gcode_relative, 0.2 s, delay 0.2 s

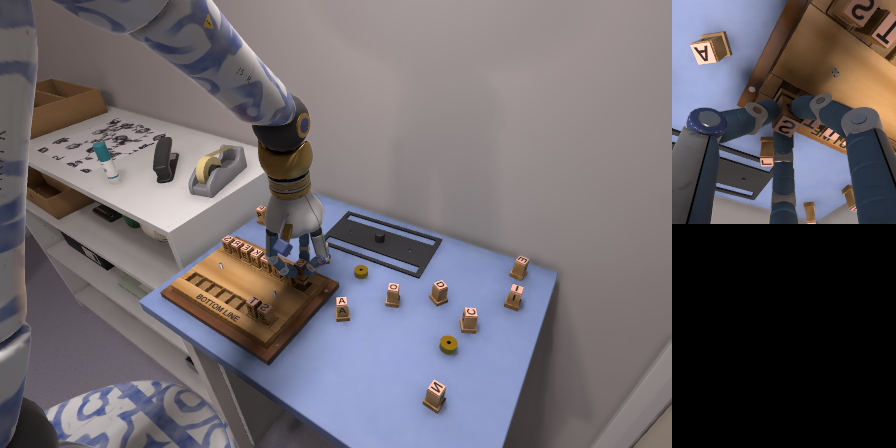R 470 76 75, 0 0 -100, -1 100 0, 15, tips 0 -13 145, 15 8 146, -15 8 146. Base. Camera 131 -263 510, 64 49 -60, 57 -82 -6

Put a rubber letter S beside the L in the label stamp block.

G91 G1 X0.4 Y-0.1 Z-7.6 A0.0 B0.0 C0.0 S0.0
